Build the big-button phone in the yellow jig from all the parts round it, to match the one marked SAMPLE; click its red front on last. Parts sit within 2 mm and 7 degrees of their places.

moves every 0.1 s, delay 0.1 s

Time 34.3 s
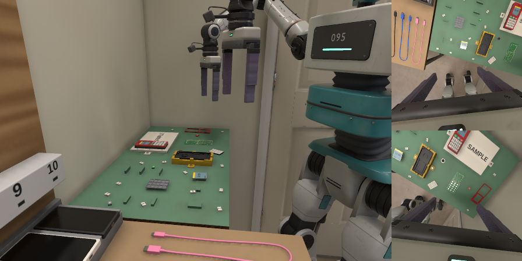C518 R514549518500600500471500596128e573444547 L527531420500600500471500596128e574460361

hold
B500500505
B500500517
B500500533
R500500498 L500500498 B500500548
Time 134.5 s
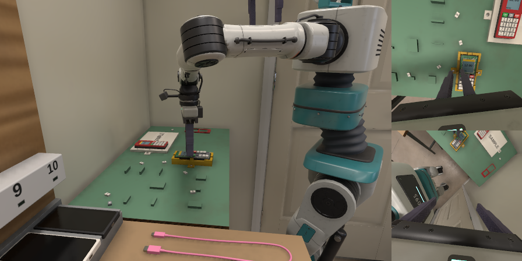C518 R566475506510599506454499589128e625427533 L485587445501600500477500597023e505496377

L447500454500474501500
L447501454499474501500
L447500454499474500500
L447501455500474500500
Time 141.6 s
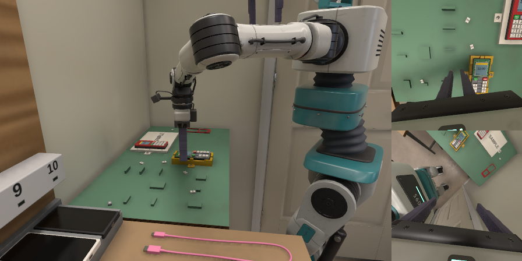C518 R566475506510599506454499589128e625427533 L483587436501600501494499600023e509497369

L452500449499490501500
L452500449499490501500
L452500449499490501500e503498495
L453500450500490501500e499498500
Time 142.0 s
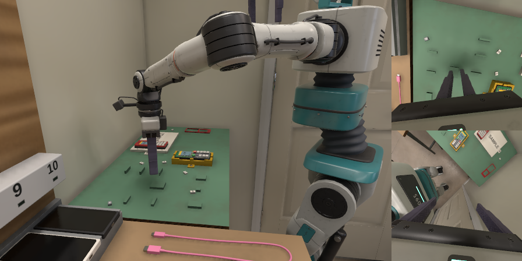C518 R566475506510599506454499589128e625427533 L461587413501600500479500598023e513497364

L458503456500491501500e495499505
L464507462499492501500
L472511472499494501500
L481514481499496501500
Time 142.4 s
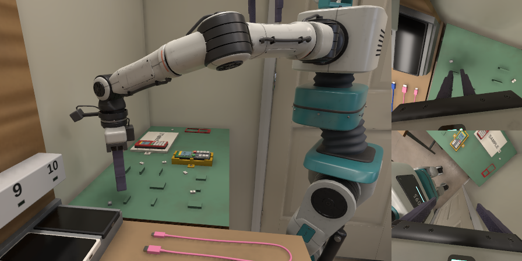C518 R566475506510599506454499589128e625427533 L445590396501600501467500594023e510497368

L489513489
L495509496
L499505500
hold
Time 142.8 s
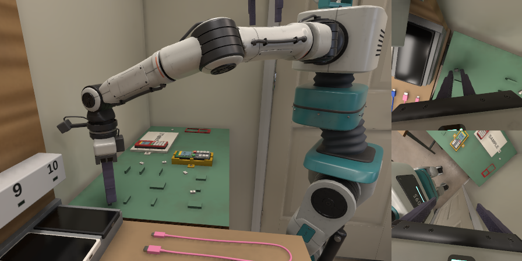C518 R566475506510599506454499589128e625427533 L442594393500600500465500594023e508499370

hold
hold
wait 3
L500505500500499500500
L501510500
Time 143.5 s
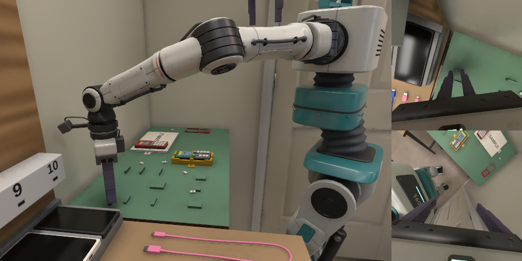C518 R566475506510599506454499589128e625427533 L442595393500600500465500594023e508499371

L501508499
L500504499500500500489
L500502500500501500500
hold
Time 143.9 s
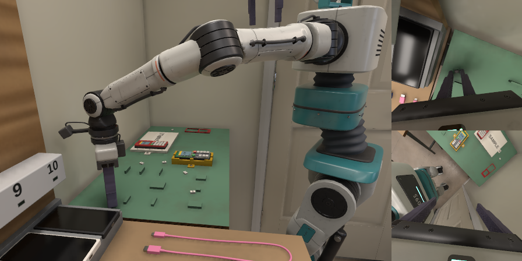C518 R566475506510599506454499589128e625427533 L443597393500600500465500594023e508500371

L500500501500501500500
hold
hold
hold
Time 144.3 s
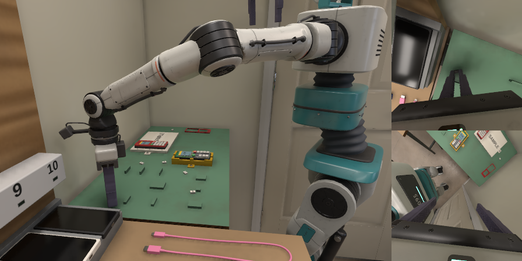C518 R566475506510599506454499589128e625427533 L443598393500600500466500594014e508500371

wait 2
L500492500
L502483502
L508479509500502500500
L515479518500504500500
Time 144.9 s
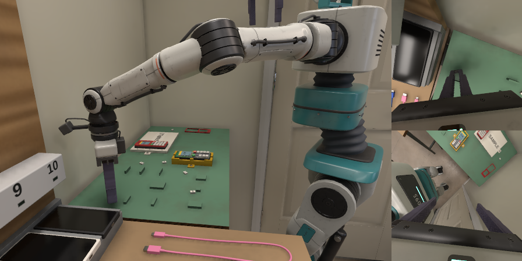C518 R566475506510599506454499589128e625427533 L444591395500600500467500594014e510498368

L524484529500506499500
L532490539500508499500
L538496547500509500500
L543499552500510500500
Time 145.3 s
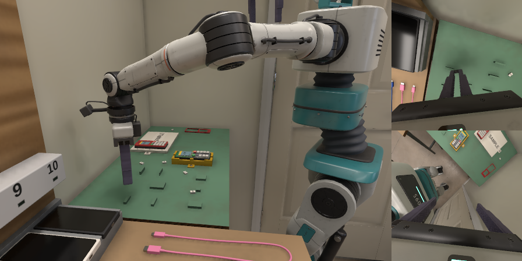C518 R566475506510599506454499589128e625427533 L455587408500600499476500597014e512497365

L545500554500511499500e493497508
L545501554501512499500e488496514
L544501555501512499500
L545500554500511499500
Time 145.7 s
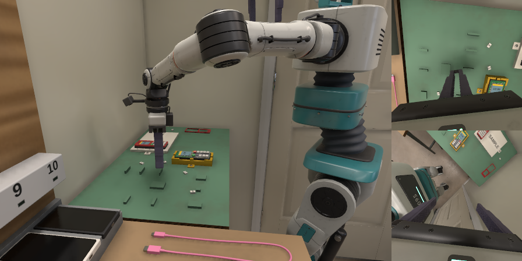C518 R566475506510599506454499589128e625427533 L478587435499600500496500600014e508496371

L543500551500510499500
L539501547501509499500
L532502539501508499500e486499530
L524504529501506499500
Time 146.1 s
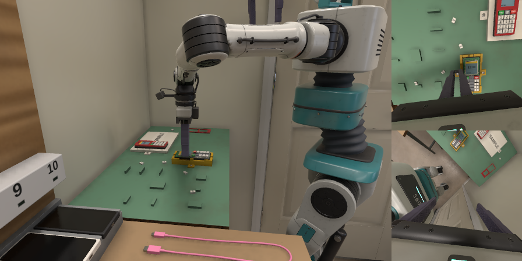C518 R566475506510599506454499589128e625427533 L495587456500600499510501600014e501496385

L514504517501504499500
L506504508
L502503503
L501501501500500500500
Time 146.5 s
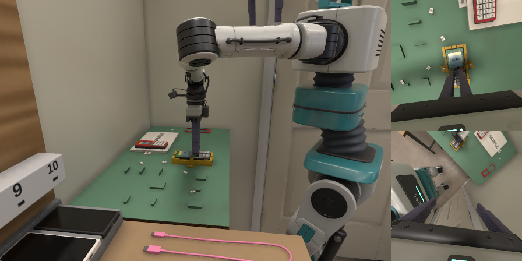C518 R566475506510599506454499589128e625427533 L499589461500600500513500599014e499497390

L500500500
hold
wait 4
L500501500
L499502500
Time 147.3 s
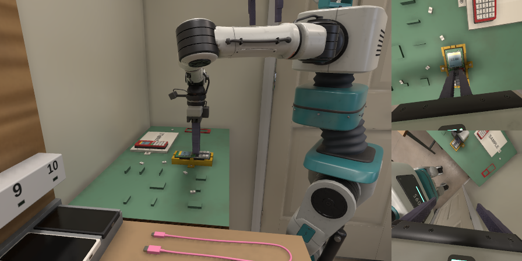C518 R566475506510599506454499589128e625427533 L499589461500600500514500599014e499497390

L499502500
L500502500500500500505
hold
hold
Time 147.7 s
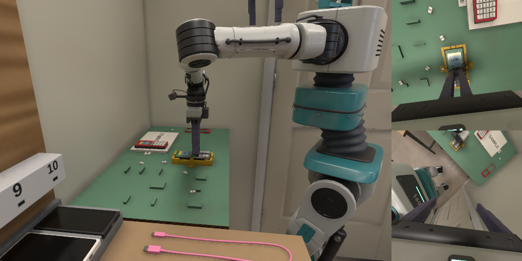C518 R566475506510599506454499589128e625427533 L499590461500600500513500599014e499497390

hold
hold
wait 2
L500501500
hold
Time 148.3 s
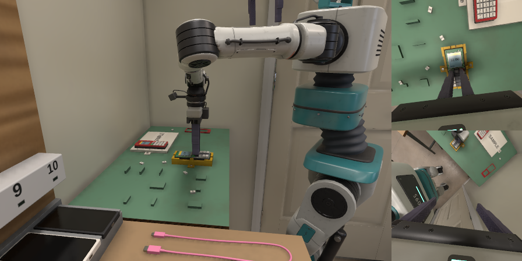C518 R566475506510599506454499589128e625427533 L499590461500600500513500599019e499497390

L500500500
hold
hold
L497496500500499500500
L492493499500497500500
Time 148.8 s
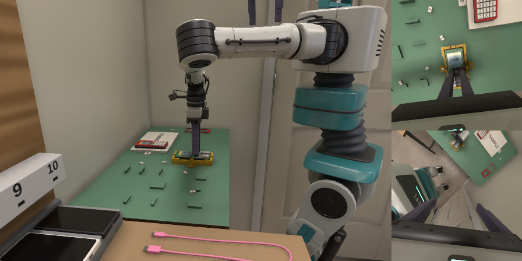C518 R566475506510599506454499589128e625427533 L498588461500600500512500599019e499497390

L478494497500492500500
L464497495500486500500
L456498493500483500500
L454500493500482500500
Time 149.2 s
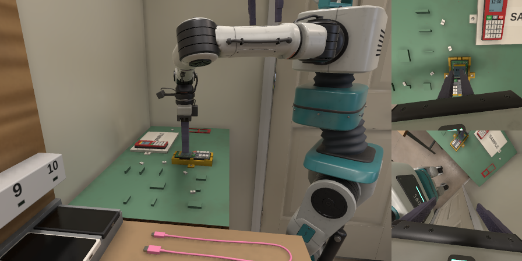C518 R566475506510599506454499589128e625427533 L482587458501600500490500600019e500496389

L458503494500484500500
L467507496500487501500
L481511498500493501500
L493514499500498501500
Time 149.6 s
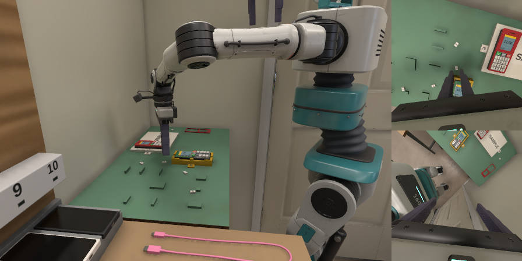C518 R566475506510599506454499589128e625427533 L470591457501600500475500597019e499498392

L498512500
L499509500
L500505500
hold
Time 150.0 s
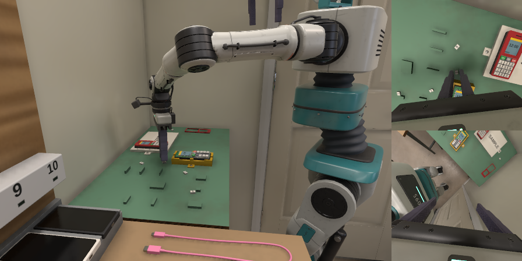C518 R566475506510599506454499589128e625427533 L470594457500600500475500597019e499500393

hold
L501505500500499500500e499498503
L502509499
L502508499
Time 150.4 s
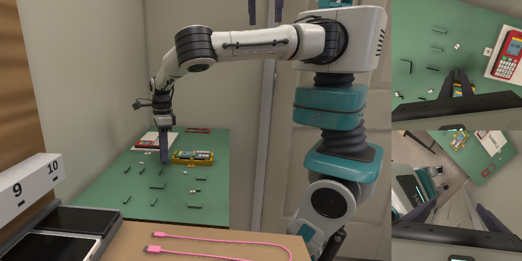C518 R566475506510599506454499589128e625427533 L470597457500600500474500597019e498500394

L501505500500500500490
L500502500500501500500
hold
L500500500500501500500
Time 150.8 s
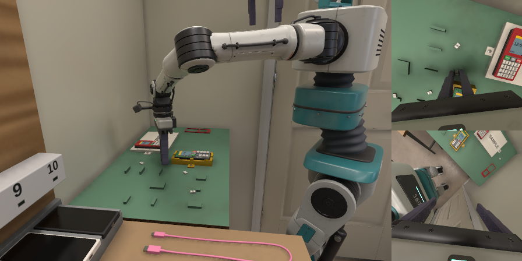C518 R566475506510599506454499589128e625427533 L470598457500600500475500597010e498500394

hold
hold
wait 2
L500491500
L500483500
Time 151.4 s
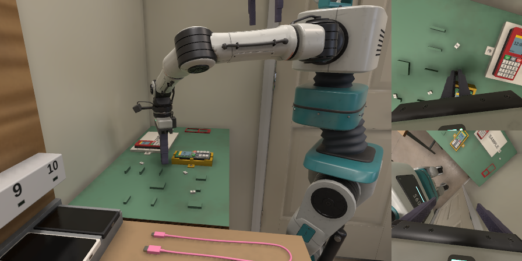C518 R566475506510599506454499589128e625427533 L471597457500600500476500597010e499500393

L501479500500499500500
L505479500500495500500
L516484503500482500500
L529491504500467500500
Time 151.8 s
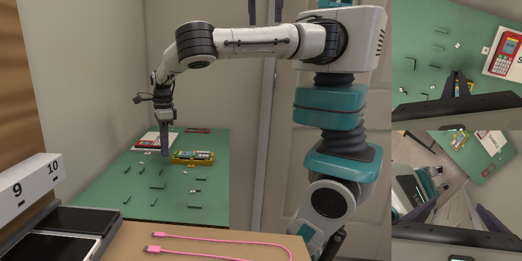C518 R566475506510599506454499589128e625427533 L472588457500600500468500595010e499497390

L537496505500458500500
L541499505500453499500
L543502505500452499500e500499499
L542504505500453500500e499498503
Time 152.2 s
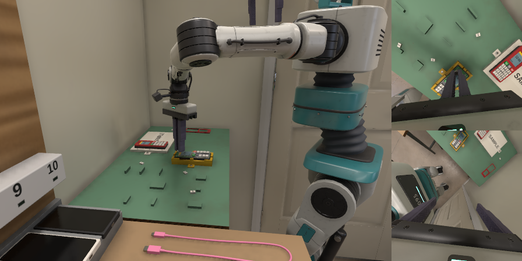C518 R566475506510599506454499589128e625427533 L489587459500600500417500556010e500496388

L531504504500464499500e499501504
L516504502500480499500e499502503
L506503501500492499500e500503501
hold
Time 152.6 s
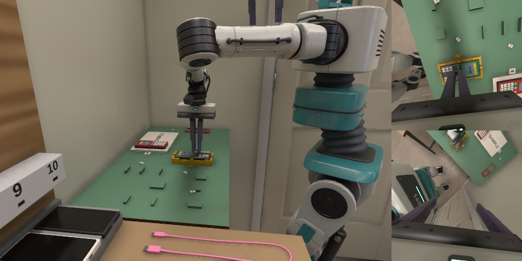C518 R566475506510599506454499589128e625427533 L500588460500600500401500515010e500497389

hold
L500501500500500500500
hold
hold
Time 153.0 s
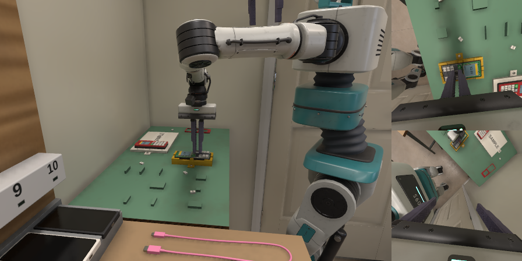C518 R566475506510599506454499589128e625427533 L501589460500600500401500514010e500497389

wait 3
L501500501
L501500502
L501501502500499500500
L500502501
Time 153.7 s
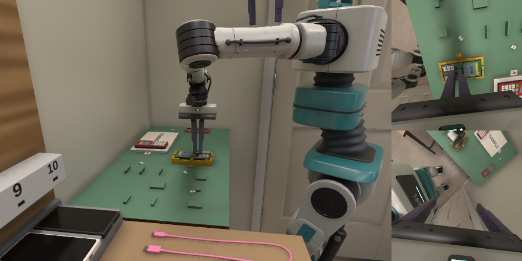C518 R566475506510599506454499589128e625427533 L501589461500600500401500514010e499497390

L500502500
L500501499500500500505
L500501500
L500502500
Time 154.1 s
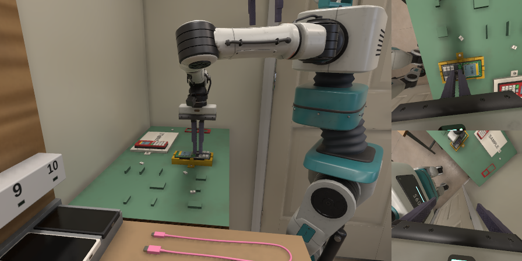C518 R566475506510599506454499589128e625427533 L501589461500600500401500513010e499498390

hold
hold
hold
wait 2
L498496495500506500508
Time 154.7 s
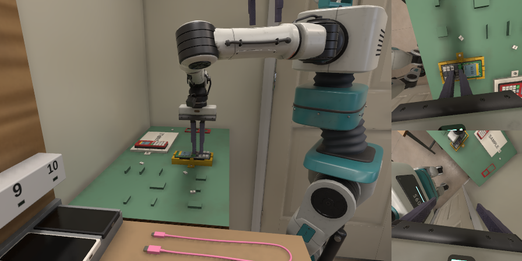C518 R566475506510599506454499589128e625427533 L501590461500600500401500513015e499498390

L494493487500514500500
L489494474500527500500
L484499462500540500500
L482507456500546500500
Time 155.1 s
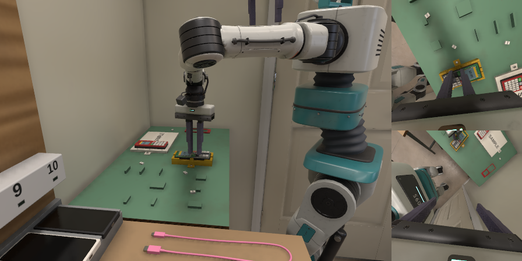C518 R566475506510599506454499589128e625427533 L495588448500600500419500559023e504497379

L483514458500544500500
L487515470500532500500
L492512483499519500500
L497507493499509500500
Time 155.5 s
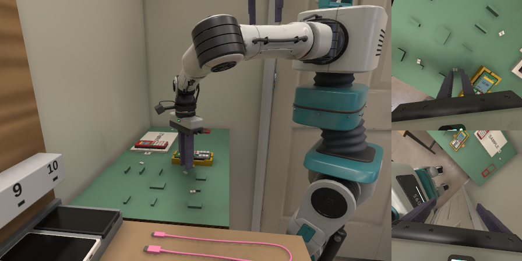C518 R566475506510599506454499589128e625427533 L490594436500600500450500587023e509498369

L499502498
hold
hold
L500505499
L500510498
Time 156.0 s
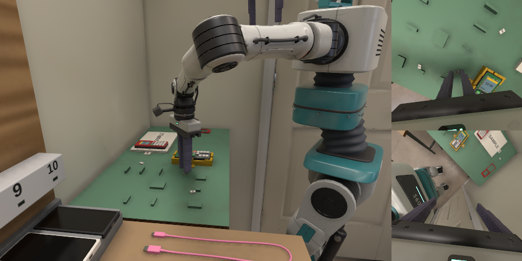C518 R566475506510599506454499589128e625427533 L490595436500600500451500587023e509498369

L500508499
L500504500500501500489
hold
L500501500500501500500
